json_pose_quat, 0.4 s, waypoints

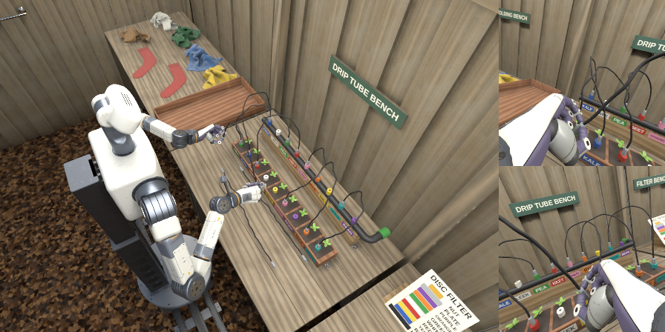R 493 -149 1018, 64 57 -53, 75 -62 24, 1, tips 17 35 106, 19 57 108, 7 45 63, -10 43 56, -22 42 50. L 487 160 1021, 65 -55 -52, -73 -64 -23, 1, tips 18 -35 106, 20 -57 108, 6 -45 62, -10 -43 56, -22 -42 50. Base. Camera 77 -832 2204, 29 53 -80, 87 -49 -1
{"right": {"position": [0.493, -0.149, 1.018], "rotation": [0.107, -0.764, -0.423, -0.475], "gripper": 0.001, "thumb": [0.017, 0.035, 0.106], "index": [0.019, 0.057, 0.108], "middle": [0.007, 0.045, 0.063], "ring": [-0.010, 0.043, 0.056], "little": [-0.022, 0.042, 0.050]}, "left": {"position": [0.487, 0.160, 1.021], "rotation": [0.103, 0.770, -0.411, 0.476], "gripper": 0.001, "thumb": [0.018, -0.035, 0.106], "index": [0.020, -0.057, 0.108], "middle": [0.006, -0.045, 0.062], "ring": [-0.010, -0.043, 0.056], "little": [-0.022, -0.042, 0.050]}, "base": [0.000, 0.000, 0.000]}

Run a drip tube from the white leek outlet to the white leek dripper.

{"right": {"position": [0.504, -0.134, 1.011], "rotation": [0.120, -0.777, -0.379, -0.488], "gripper": 0.000, "thumb": [0.018, 0.046, 0.101], "index": [0.021, 0.043, 0.099], "ring": [-0.010, 0.042, 0.056], "little": [-0.021, 0.041, 0.051]}, "left": {"position": [0.522, 0.152, 1.095], "rotation": [0.141, 0.797, -0.361, 0.463], "thumb": [0.019, -0.048, 0.099], "index": [0.021, -0.044, 0.099], "middle": [0.006, -0.045, 0.063], "ring": [-0.011, -0.043, 0.055]}, "base": [0.000, 0.001, 0.001]}
